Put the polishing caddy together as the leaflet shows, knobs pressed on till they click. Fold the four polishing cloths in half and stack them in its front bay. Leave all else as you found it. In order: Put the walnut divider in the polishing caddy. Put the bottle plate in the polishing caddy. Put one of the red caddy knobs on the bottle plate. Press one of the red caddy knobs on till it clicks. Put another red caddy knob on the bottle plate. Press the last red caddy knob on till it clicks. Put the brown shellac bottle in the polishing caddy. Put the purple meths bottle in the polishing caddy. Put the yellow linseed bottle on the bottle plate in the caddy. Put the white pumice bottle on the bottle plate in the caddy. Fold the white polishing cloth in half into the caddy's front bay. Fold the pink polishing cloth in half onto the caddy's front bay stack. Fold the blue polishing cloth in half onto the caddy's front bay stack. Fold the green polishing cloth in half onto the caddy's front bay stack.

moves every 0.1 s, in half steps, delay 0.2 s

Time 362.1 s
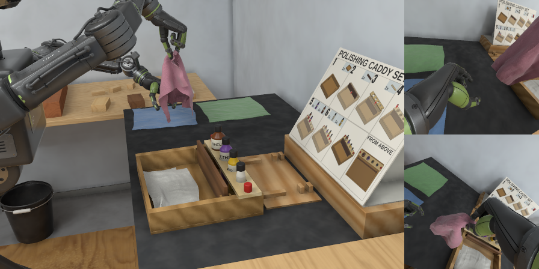C522 R475564570498600506597500526000t515538625i517552626m506545563r490543556l478542551e448534484 L462617606515564425402500480028t515482624i515424625m506456574r490460566l479461560e356574646

L497498488486500497500e493542494
L498500490486500497500e495542493
L498500490488500497500e492542492
L498498486483500496500e491552489
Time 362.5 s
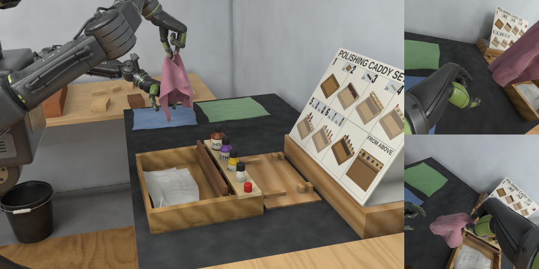C522 R475564570498600506597500526000t515538625i517552626m506545563r490543556l478542551e448534484 L462617603517555418402500480028t515483624i515423625m506456574r490460566l478461560e355582645

L498500481476500495500e492570482
L498502479472500495500e493580475
L498502479472500495500e494580470
L498500481474500496500e496568471
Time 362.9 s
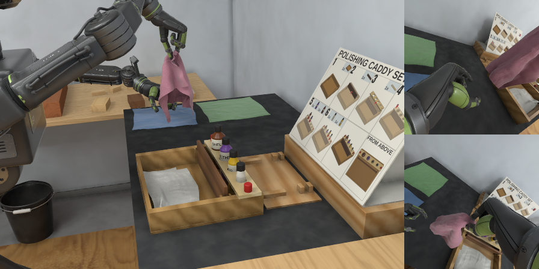C522 R475564570498600506597500526000t515538625i517552626m506545563r490543556l478542551e448534484 L462616601518542411402500480028t515483624i515423625m506456574r490460566l478461560e354596641

L497500484479500496500e498554475
L498498486485500496500e499542477
L498498490489500496500e498532481
L499498494493500499500e502520488
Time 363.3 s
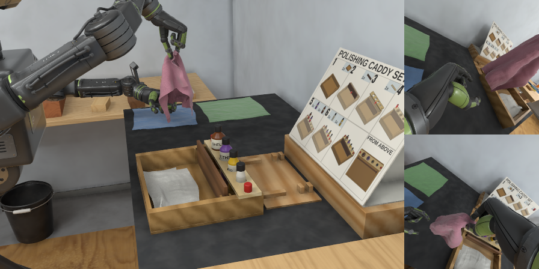C522 R475564570498600506597500526000t515538625i517552626m506545563r490543556l478542551e448534484 L462616597519525405402499480028t515483624i515423625m506456574r490460566l478461560e353608636

L498498496e500510496
hold
hold
hold
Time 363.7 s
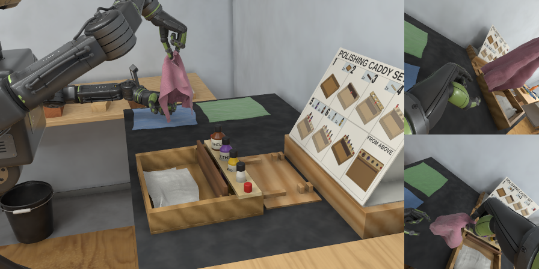C522 R475564570498600506597500526000t515538625i517552626m506545563r490543556l478542551e448534485 L462616597520521404402500480028t515483624i515423625m506456574r490460566l478461560e353610634

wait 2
L501498491
L501498482e503512492
L502498475e504522485
L504498470e507526482
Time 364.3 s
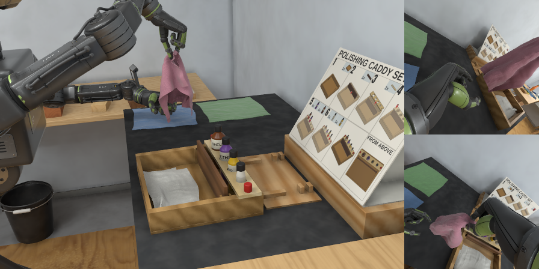C522 R475564570498600506597500526000t515538625i517552626m506545563r490543556l478542551e448534484 L462616595520521404402500480028t515483624i515423625m506456574r490460566l478461560e353611634

L506496467e508526483
L506496467
L504498470
L504498468
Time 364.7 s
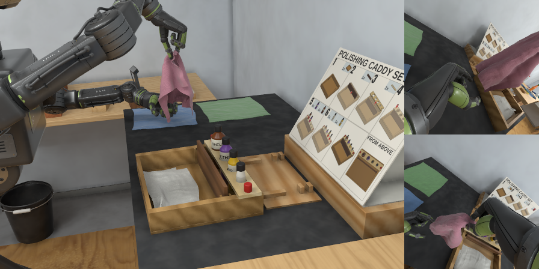C522 R475564570498600506597500526000t515538625i517552626m506545563r490543556l478542551e448534484 L464616589520521404402500480028t515483624i515423625m506456574r490460566l478461560e355616631

L506496467
L506496467
L506494467
L504496468
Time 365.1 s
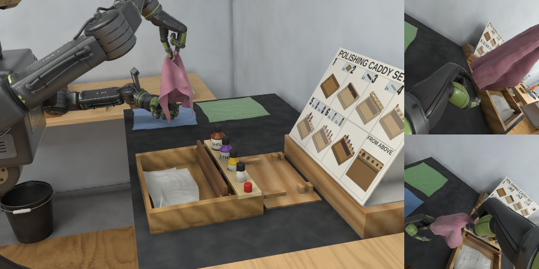C522 R475564570498600506597500526000t515538625i517552626m506545563r490543556l478542551e448534485 L465616582519521404402500480028t515483624i515423625m506456574r490460566l478461560e357616631

L504494470
L504494474
L502496480
L502496484
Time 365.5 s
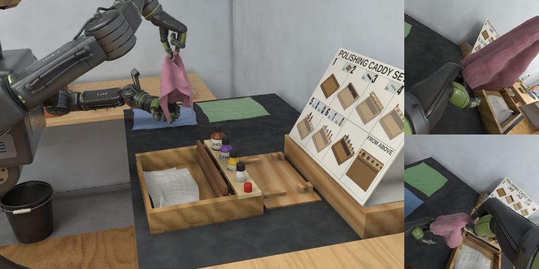C522 R475564570498600506597500526000t515538625i517552626m506545563r490543556l478542551e448534485 L466615576520521404402500480028t515483624i515423625m506456574r490460566l478461560e359616631

hold
hold
hold
hold
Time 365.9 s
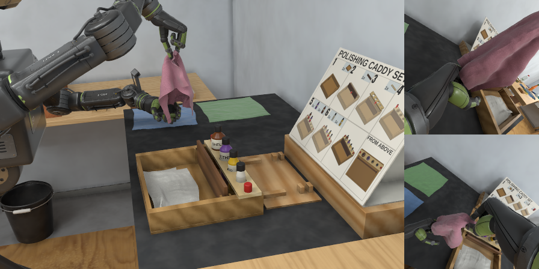C522 R475564570498600506597500526000t515538625i517552626m506545563r490543556l478542551e448534485 L467615575520521404402500480028t515483624i515423625m506456574r490460566l478461560e359616631

hold
Lt500499500i500501500
L498496496t500495500i500505500
L497494497
L496492495t500495500i500505500
Lt500496500i500505500
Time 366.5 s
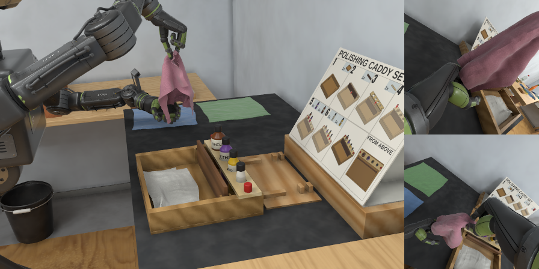C522 R475564570498600506597500526000t515538625i517552626m506545563r490543556l478542551e448534485 L467615575520521404402500480023t515479624i515427625m506456574r490460566l478461560e359616631

L498494496t500496500i500505500
Lt500496500i500505500
Lt500496500i500505500
Lt500496500i500505500
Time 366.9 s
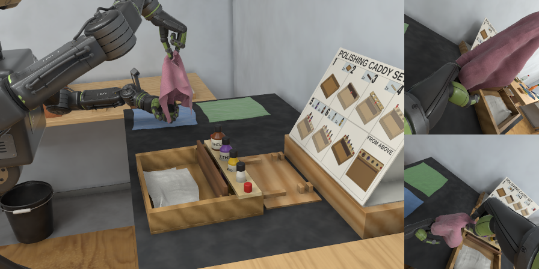C522 R475564570498600506597500526000t515538625i517552626m506545563r490543556l478542551e448534485 L466614574520521404402500480016t515475624i515432626m506456574r490460566l478461560e359616631

Lt500496500i500505500
Lt500496500i500506500
Lt500496500i501506500
Lt500496500i501506500
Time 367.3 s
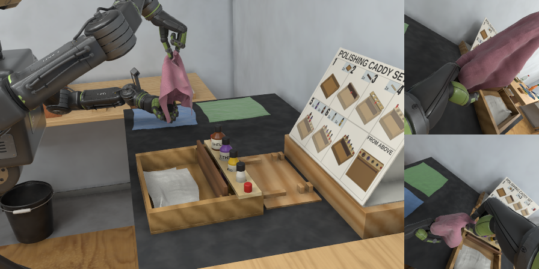C522 R475564570498600506597500526000t515538625i517552626m506545563r490543556l478542551e448534485 L466614574520521404402500480008t515470624i516439626m506456574r490460566l478461560e359616631

Lt500496500i501506500
Lt499495500i500506500
Lt499495500i500506499
Lt500495500i501506499
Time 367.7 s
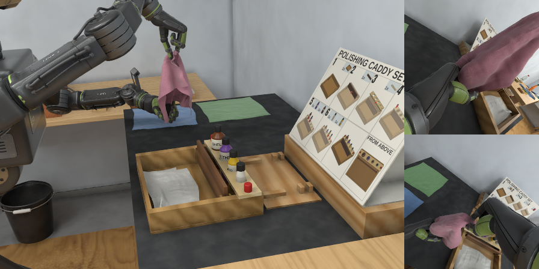C522 R475564570498600506597500526000t515538625i517552626m506545563r490543556l478542551e448534485 L466614574520521404402500480000t515465624i516446626m506456574r490460566l478461560e359616631

Lt500495500i501505499
Lt500494499
Lt500493499i500502499
Lt501493498i501507498m500500499r500500499l500500499
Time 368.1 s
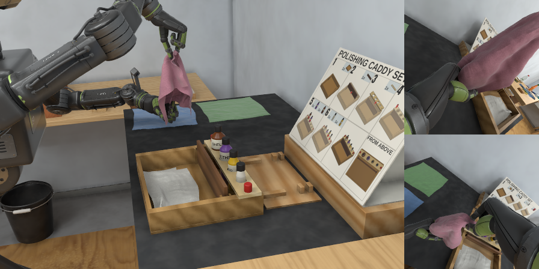C522 R475564570498600506597500526000t515538625i517552626m506545563r490543556l478542551e448534485 L466614574520521404402500480000t515462625i517447626m506456574r490460566l478461560e359616631

Lt501489496i502512496m500500497r500500497l501500498
Lt501487495i502515495l501500497
Lt501486495i502514495m500500497r500500497
Lm500500497r500500497l501499497
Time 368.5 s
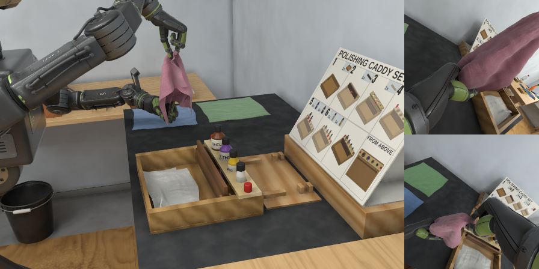C522 R475564570498600506597500526000t515538625i517552626m506545563r490543556l478542551e448534485 L466614574520521404402500480000t515462625i516448626m506456572r490460564l479461557e359616631

Lm500500497r500500497
Lm500500497r500500497l500500498
Lm500500497r500500497l500500498
Lm500500497l500500498
L497494503502500499500m500500497r500499498l500499498
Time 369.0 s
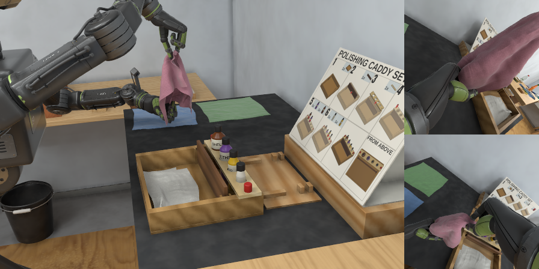C522 R475564570498600506597500526000t515538625i517552626m506545563r490543556l478542551e448534485 L466614574520521404402500480000t515463625i517448626m506456567r490460560l479461554e359616631

R498498496e496492502 L495492513504500500500m500500497r500499498l500499498
R498500496e495488498 L494490522507500501500
R498500494e495488498 L495490524509500501500m500499498r499499499l500499499
R498500494e497494499 L494490527510500502500
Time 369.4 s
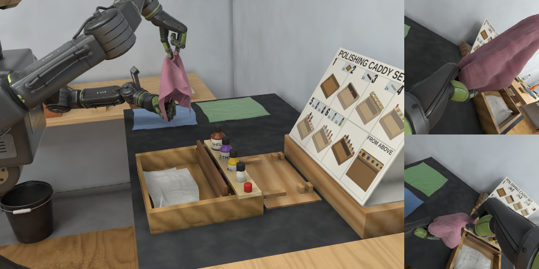C522 R475564570498600506597500526000t515538625i517552626m506545563r490543556l478542551e447533484 L466613577520524405402500480000t515463625i517448626m506456564r491459557l479460552e358613632

R498502494 L494488531510500502500r499499499l500499499
R498502494503500501500 L494486533510500502500r500498499
R499502494 L494486533512500502500
R499502494 L493482535512500502500
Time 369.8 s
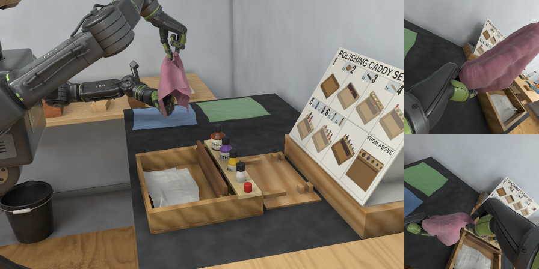C522 R475565569498600507597500526000t515538625i517552626m506545563r490543556l478542551e448532483 L465612584519531407402500480000t515463625i517448626m506455563r490458556l478458551e357609636

R499504494 L492480538512500503500
R499506494502500499500 L492478538514500503500
R499506494 L492476538514500503500
R498506494503500501500 L494474537514500503500
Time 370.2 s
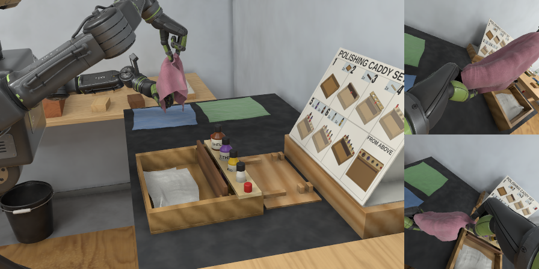C522 R476566568498600508597500526000t515538625i517552626m506545563r490543556l478542551e448533482 L463609593519540410402500480000t515463625i517448626m506455563r490457556l478458551e356602639

R499508494 L495472535517500504500
R499510492503500501500e509516496 L497466534517500504500
R501510491 L496464532517500504500
R501512491503500501500 L497460529517500504500
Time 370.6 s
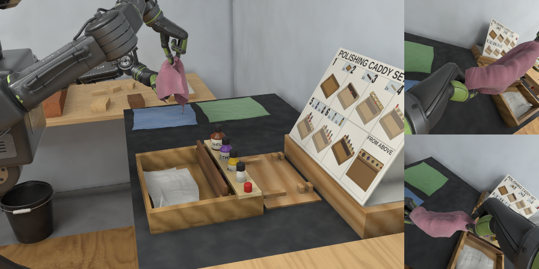C522 R476568568497600509597500526000t515538625i517552626m506545563r490543556l478542551e450535480 L463603601518550415402500479000t515463625i517448626m506455563r490457556l478458551e356595642

R499512492504500500500 L498456527517500504500
R499514492 L499454524519500503500
R501514491503500501500 L500452520519500503500
R499516492504500500500 L500450515519500503500
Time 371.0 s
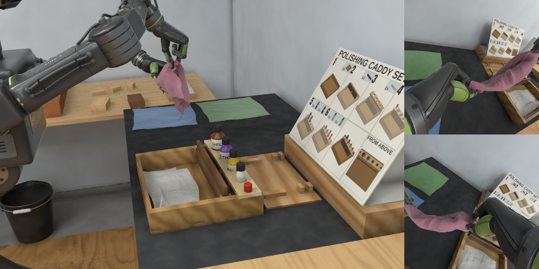C522 R476572567497599511597500526000t515538625i517552626m506545563r490543556l478542551e452537478 L462595608516561423402500479000t515462625i517448626m506455563r490457556l478458551e358589644

R499516492504500500500 L501450513519500503500
R500514489503500501500 L502450510519500503500
R501514491504502500500 L501452506518500506500
R499514492504500500500 L502452504518500506500
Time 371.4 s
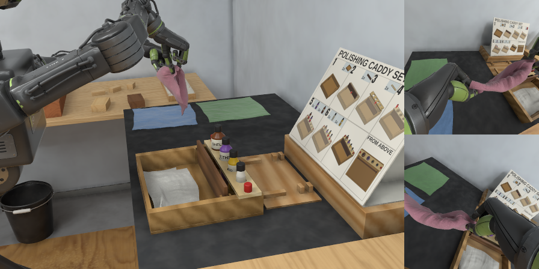C522 R476575565496599514597500526000t515538625i517552626m506545563r490543556l478542551e453540475 L463586612514572432402500479000t515462625i517448626m506455563r490457556l478458551e364586644

R499514492505500502500 L503452501519500503500
R501512491 L503454497519502503500
R499512492504500500500 L503456492519502503500
R499510494504500500500 L505458491519500503500
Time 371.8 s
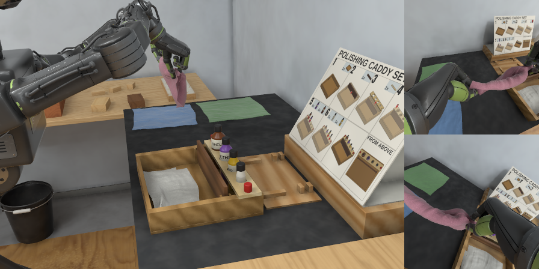C522 R476579564495598517597500525000t515538625i517552626m506545563r490543556l478542551e455542472 L463576613512581442402500480000t515462625i517448626m506455563r490457556l478458551e373583644

R499510494504500500500 L504460489517500504500
R498510494504500500500 L504460485517500504500
R499510494 L504462483516500502500
R499508494503500501500 L505464481514500503500
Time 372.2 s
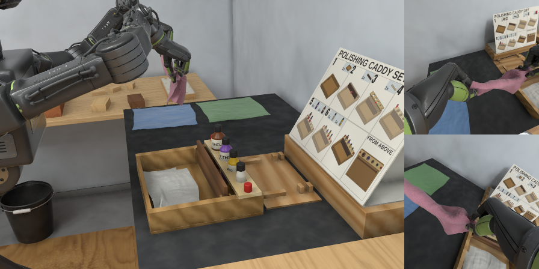C522 R476581564495598520597500525000t515538625i517552626m506545563r490543556l478542551e456544470 L465568612509588453402500480000t515462625i517448626m506455563r490457556l478458551e382578642

R498508496503500501500 L505468481514500503500
R498508496504500500500 L506470478514500503500
R498508496 L506470478514500503500
R498508496503500501500 L504472479514500503500
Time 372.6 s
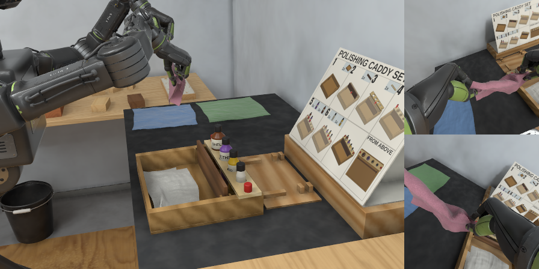C522 R477584563494597522597500526000t515538625i517552626m506545563r490543556l478542551e457546469 L466562608508593463402500480000t515462625i517448626m506455563r490457556l478458551e390573640

R498506496 L504474479512500502500
R498506496503500501500 L505476481510500502500
R498506496e502506499 L505476481510500502500e518472490
R498504496e499500498 L503480481512500502500e513470494
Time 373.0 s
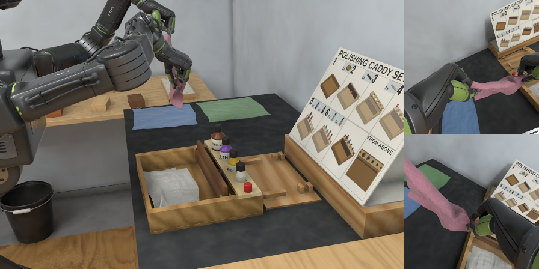C522 R477586563493597524597500526000t515538625i517552626m506545563r490543556l478542551e457548468 L467557605506596471402500480000t515462625i517448626m506455563r490457556l478458551e396568637

R498502496502500499500e499498498 L501480482509500501500e510474493
R498502496 L502482484507500501500e508480494
R498504496 L503484486507500501500e508478492
L502490488e501486497
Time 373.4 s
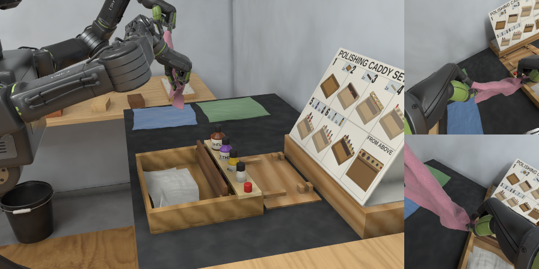C522 R477587563494597525597500526000t515538625i517552626m506545563r490543556l478542551e457547467 L468553602504597478402500480000t515462625i517448626m506455563r490457556l478458551e398562635

R497500497501500502500
R497492499
hold
hold
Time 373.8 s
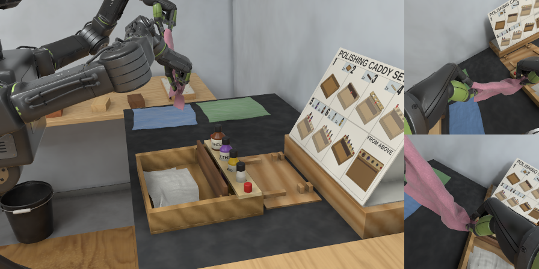C522 R477587563493597525597500526000t515538625i517552626m506545563r490543556l478542551e457548467 L469552601504598480402500480000t515462625i517448626m506455563r490457556l478458551e399560635

hold
hold
hold
hold
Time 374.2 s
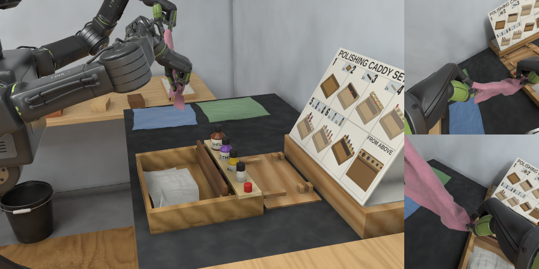C522 R477587563493597525597501526000t515538625i517552626m506545563r490543556l478542551e457548467 L469552601504598480402500480000t515462625i517448626m506455563r490457556l478458551e399560635

hold
hold
hold
hold
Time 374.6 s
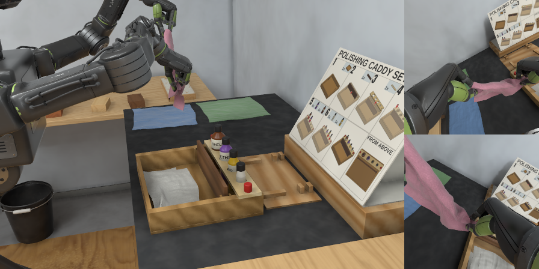C522 R477587563493597525597500526000t515538625i517552626m506545563r490543556l478542551e457548467 L469552601504598480402500480000t515462625i517448626m506455563r490457556l478458551e399560635

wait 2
Rt501509497i501491497m500500501r500500501l500500501
Rt501496499i500506500m500499505r500499502l501498503
Rt501483499i499520500m500500506r500498505l501498507
Rt500480500i498525500m500498508r500498508l500499504
Rt500483500m500499506l500500502
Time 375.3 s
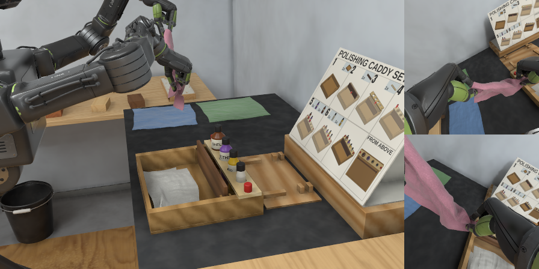C522 R477587563493597525597500526000t515536625i516554626m506544566r490542558l478541553e457548467 L469552601504598480402500480000t515462625i517448626m506455563r490457556l478458551e399560635

Rt500492500m500499504r500499504l500500502
Rm500500502r500500502
hold
Rm500501501l501500501
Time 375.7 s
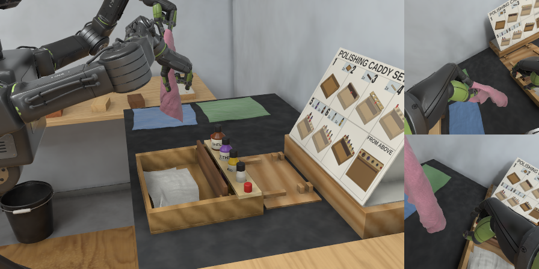C522 R477587563493597525597500526028t515517625i515577626m506543573r490540565l478540558e457548467 L469552601504598480402500480000t515462625i517448626m506455563r490457556l478458551e399560635

hold
hold
Rl500499501
hold
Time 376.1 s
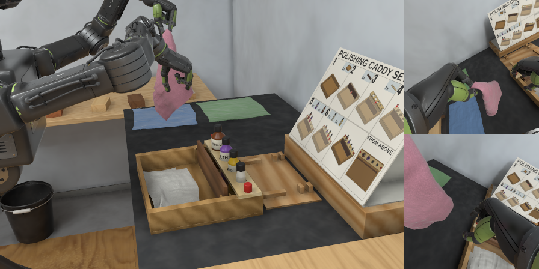C522 R477587563493597525597500526029t515516625i515577626m506544574r490540566l479540559e457548467 L469552601504598480402500480000t515462625i517448626m506455563r490457556l478458551e399560635

hold
R498498496502500499500
R499498494504500500500
R502498488510500502500
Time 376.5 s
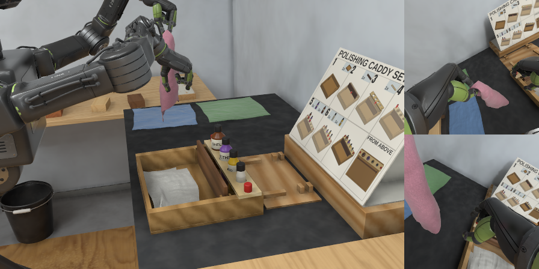C522 R477587563493597525597500526029t515516625i515577626m506544574r490540566l479539560e457548467 L469552601504598480402500480000t515462625i517448626m506455563r490457556l478458551e399560635

R502498484514500503500
R502498480517500504500
R503498477519500505500
R502498475522500506500
